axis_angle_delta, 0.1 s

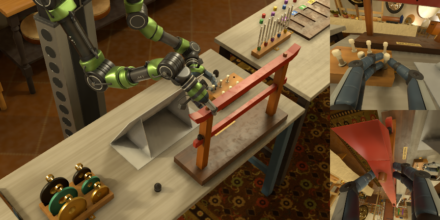R 669 -131 367, 31 35 -88, -92 34 -19, 31, tips 0 -24 145, 12 24 146, -12 24 147. L 492 266 71, 95 -23 -22, -24 -97 0, 7, tips 0 14 146, 12 -11 147, -12 -10 148. Base. Camera 1161 -1202 1587, -37 58 -72, 84 54 1

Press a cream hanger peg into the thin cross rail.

right position: 0.0 0.0 0.0; rotation: -0.17 -0.85 -0.49 0.1; gripper: 1.6; thumb: 0.0 1.0 -0.3; index: 0.0 -0.8 -0.2; middle: 0.0 -0.9 -0.2
left position: 0.0 0.0 0.0; rotation: 0.18 -0.79 0.58 0.1; gripper: 0.0; thumb: 0.0 -1.2 -0.5; index: 0.0 1.0 -0.4; middle: 0.0 0.7 -0.4
base: 0.0 0.0 0.0
